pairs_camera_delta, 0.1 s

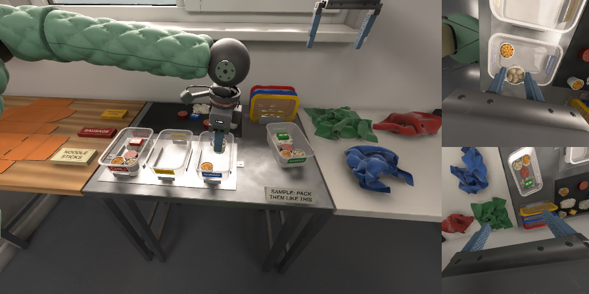R 296 -273 487, 0 74 68, -100 -5 6, 110. L -4 -15 512, -9 72 68, 14 -67 73, 39. Head 5 42. Camera 1267, 0 -74 -68

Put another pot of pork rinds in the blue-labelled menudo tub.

R: position x=+0 y=+0 z=+1 rotation rx=+0.0 ry=+0.0 rz=+0.0 | L: position x=+3 y=+26 z=-1 rotation rx=+0.0 ry=-2.2 rz=-2.1 grip=-2
